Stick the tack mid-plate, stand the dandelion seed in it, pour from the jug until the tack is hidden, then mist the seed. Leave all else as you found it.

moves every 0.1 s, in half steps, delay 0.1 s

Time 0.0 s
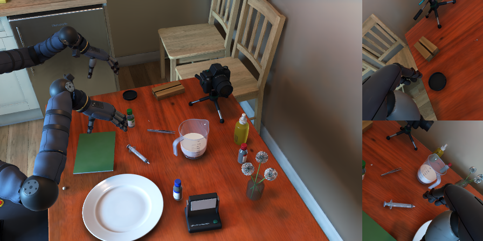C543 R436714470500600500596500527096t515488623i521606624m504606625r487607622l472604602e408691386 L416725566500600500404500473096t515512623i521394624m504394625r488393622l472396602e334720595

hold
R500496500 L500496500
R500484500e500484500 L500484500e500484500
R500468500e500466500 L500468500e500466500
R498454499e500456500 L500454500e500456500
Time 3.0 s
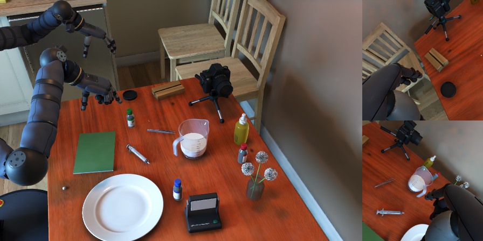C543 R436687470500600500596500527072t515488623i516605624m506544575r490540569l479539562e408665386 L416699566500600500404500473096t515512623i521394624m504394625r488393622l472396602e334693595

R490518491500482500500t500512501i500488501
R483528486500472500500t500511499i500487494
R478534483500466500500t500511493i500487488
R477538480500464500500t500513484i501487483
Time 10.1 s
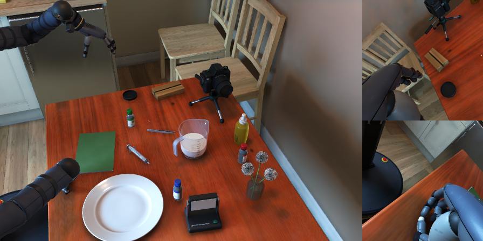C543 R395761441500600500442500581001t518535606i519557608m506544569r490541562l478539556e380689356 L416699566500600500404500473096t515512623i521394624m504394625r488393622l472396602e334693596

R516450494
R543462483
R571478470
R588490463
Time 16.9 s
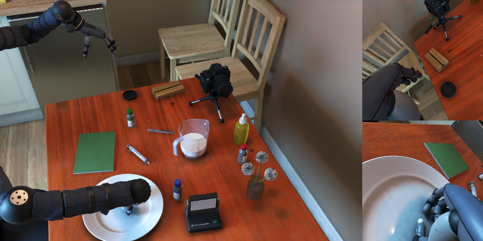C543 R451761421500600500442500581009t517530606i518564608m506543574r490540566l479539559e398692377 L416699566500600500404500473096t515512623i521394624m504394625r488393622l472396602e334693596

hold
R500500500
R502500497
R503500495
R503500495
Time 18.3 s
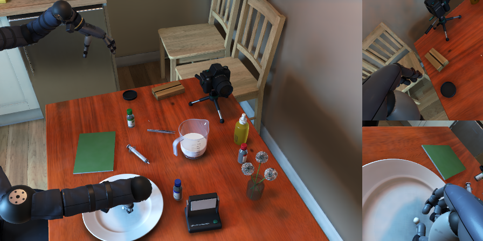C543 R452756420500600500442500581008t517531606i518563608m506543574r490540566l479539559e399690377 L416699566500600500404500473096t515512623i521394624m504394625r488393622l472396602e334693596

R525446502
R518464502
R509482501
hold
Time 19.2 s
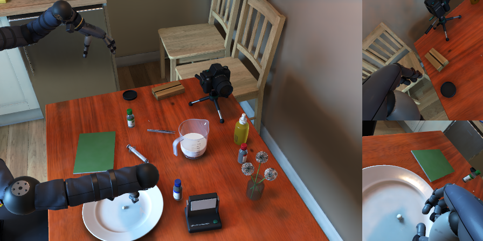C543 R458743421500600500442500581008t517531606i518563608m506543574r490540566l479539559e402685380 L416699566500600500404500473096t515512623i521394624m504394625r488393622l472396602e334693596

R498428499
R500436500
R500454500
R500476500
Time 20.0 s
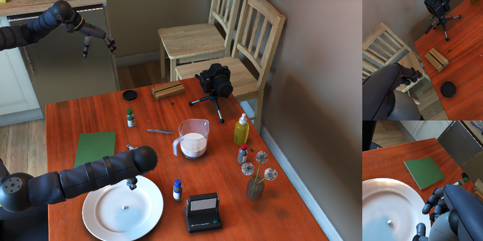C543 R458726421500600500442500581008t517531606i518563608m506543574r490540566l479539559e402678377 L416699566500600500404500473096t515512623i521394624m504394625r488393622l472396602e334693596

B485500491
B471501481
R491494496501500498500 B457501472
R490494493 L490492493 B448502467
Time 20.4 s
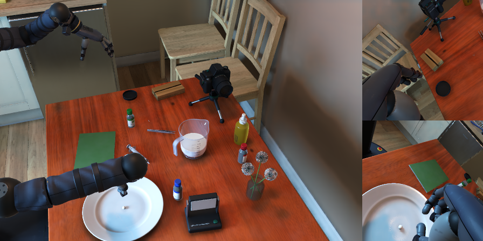C543 R448727413499600499445500583008t517531606i518563608m506543574r490540566l479539559e394679373 L412699560499600499403499477096t515512623i521394624m504394625r488393622l472396602e332693593

R493496496 B444502465
L500500500 B445502466
B452501471
B463501477
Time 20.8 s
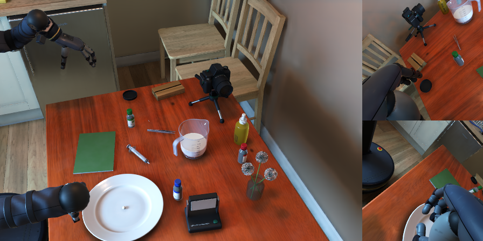C543 R418726392500600500454500589008t517531606i518563608m506543574r490540566l479539559e361679358 L397698542500600500401500487096t515512623i521394624m504394625r488393622l472396602e322693584

B478500486
R507504504 L505504503 B494500493
B510500490
B526500478
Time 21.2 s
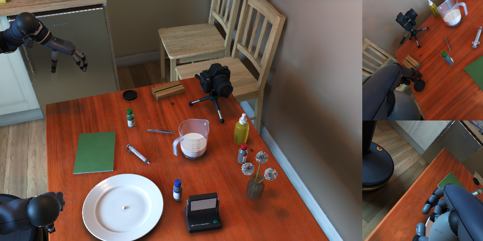C543 R407726386501600500457500590008t517531606i518563608m506543574r490540566l479539559e345679353 L392698536501600500400501491096t515512623i521394624m504394625r487393622l472396602e317693580

R505504496 B539499465
L507502493 B550498454
R502504494 B557497448
B560497447
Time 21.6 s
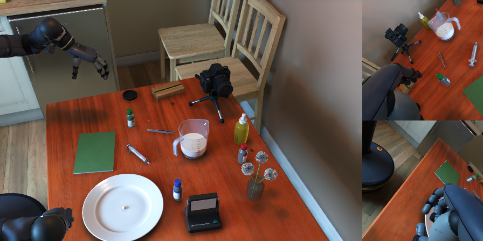C543 R416726371500600500467500595008t517531606i518563608m506543574r490540566l479539559e350679346 L418698521500600500400500502096t515512623i521394624m504394625r488393622l472396602e343693575

B559497448
B555498452
R498498499 B546498459
B535499469
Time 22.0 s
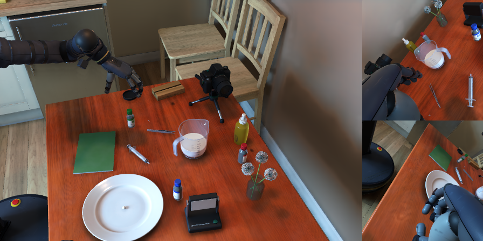C543 R426727349500600500482500598008t517531606i518563608m506543574r490540566l479539559e356679334 L451699498500600500401500517096t515512623i521394624m504394625r488393622l472396602e386693561

L493496503 B521499482
R497494505 L493496507 B508500497
R496494507 B504500511
B507500527
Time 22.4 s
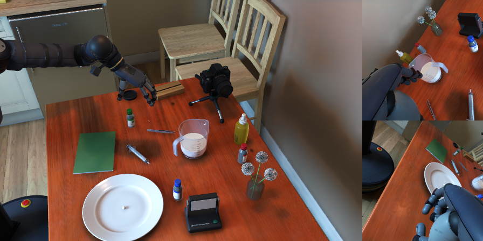C543 R429727342500600500486500599008t517531606i518563608m506543574r490540566l479539559e359679329 L460699490500600500402500521096t515512623i521394624m504394625r488393622l472396602e402693554

R503500502 L503500502 B513500542
L506504502 B518501554
R507502504 B521501563
L499500504 B523501569
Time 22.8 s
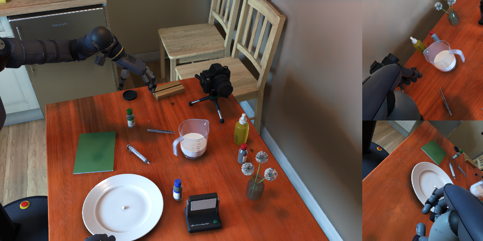C543 R450727358500600500473500596008t517531606i518563608m506543574r490540566l479539559e378679335 L460699509500600500400500508096t515512623i521394624m504394625r488393622l472396602e395693563

B524501572
L499500502 B524501573
B523501570
B521501563
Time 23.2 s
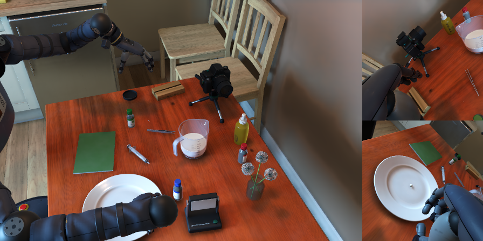C543 R477727389500600500453500589008t517531606i518563608m506543574r490540566l479539559e412679351 L456699538500600500401500487096t515512623i521394624m504394625r488393622l472396602e381693577

B517501552
B513501539
R498498496 L498496496 B508500524
R499500494
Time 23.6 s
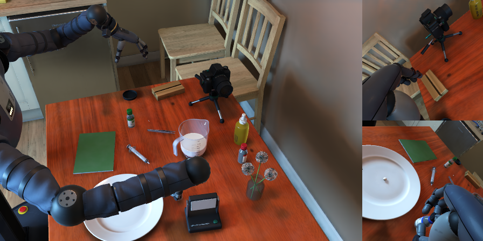C543 R492726413500600500441500581008t517531606i518563608m506543574r490540566l479539559e436679367 L449699558500600499404500473096t515512623i521394624m504394625r487393622l472396602e368693586

R497500493 L502498494
hold
hold
hold
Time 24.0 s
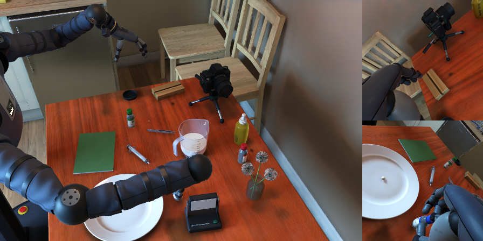C543 R492726413500600500441500581008t517531606i518563608m506543574r490540566l479539559e438679369 L449698558500600500404500472096t515512623i521394624m504394625r488393622l472396602e367693586

hold
R500500500
hold
hold
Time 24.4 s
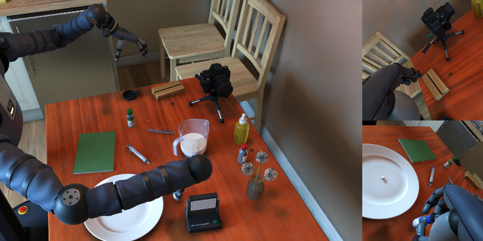C543 R492727413500600500441500581008t517531606i518563608m506543574r490540566l479539559e438679369 L449699558500600500404500472096t515512623i521394624m504394625r488393622l472396602e367693586

hold
R488494518502508504500t500499500i500501500
R476486539503516507500
R464480560503524509500
R459478579507528512500
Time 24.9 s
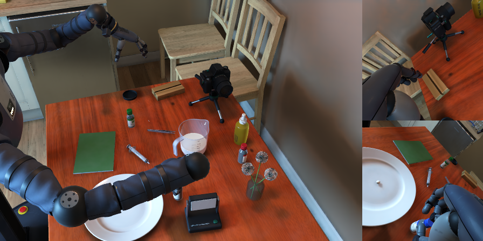C543 R490725417498600501446498584008t517530606i518564608m506543574r490540566l479539559e437679367 L449699558500600500404500472096t515512623i521394624m504394625r488393622l472396602e367693586

R466486590506528509500
R476496600502526504500e507508512
R488508608499520502500e516508530
R497516611498518499500e523510545
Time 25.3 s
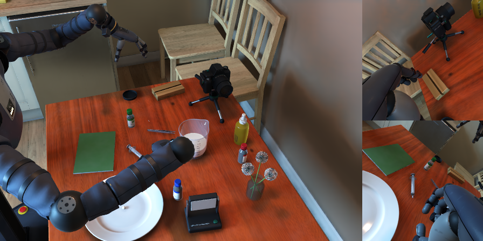C543 R482722436492600504464493593009t517530606i518564608m506543574r490540566l479539559e436681366 L449698558500600500404500472096t515512623i521394624m504394625r488393622l472396602e367693586

R502520612498516496500e524508550
R500520611499516494500
R500518611499516494500
R502518612496516495500
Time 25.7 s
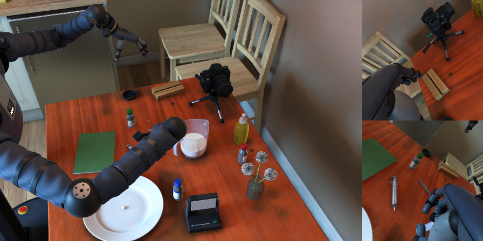C543 R482726460494600503476495597009t517530606i518564608m506543574r490540566l479539559e441683377 L449699558500600500404500472096t515512623i521394624m504394625r488393622l472396602e367693586

R502518612496516495500
R502520612497516493500e519502578
R504522609497518493500e516500581
R510526603498520496500e512498586
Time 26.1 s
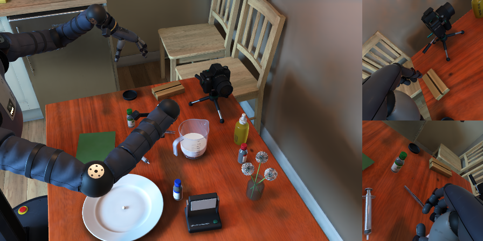C543 R481730484497600501487498599009t517530606i518564608m506543574r490540566l479539559e445685394 L449699558500600500404500472096t515512623i521394624m504394625r488393622l472396602e367693586

R527540588498524496500
R543552572498528496500
R543552551499528497500
R535540531501522498500
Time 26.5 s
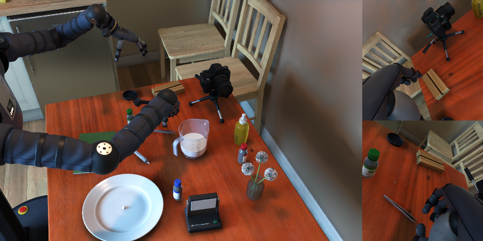C543 R486738504499600500505501600009t517530606i518564608m506543574r490540566l479539559e446686413 L449699558500600500404500472096t515512623i521394624m504394625r488393622l472396602e367693586

R521522512501512498500
R509508501
hold
hold
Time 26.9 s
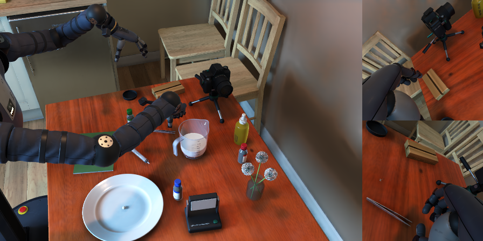C543 R491744508499600500515500599009t517530606i518564608m506543574r490540566l479539559e445688419 L449699558500600500404500472096t515512623i521394624m504394625r488393622l472396602e367693586

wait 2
Lm500501500
Li498500500m500515500r500508501l500501501
Li496500500m500547485r500538496l502520507
Li495500500m501555465r502563471l505552499
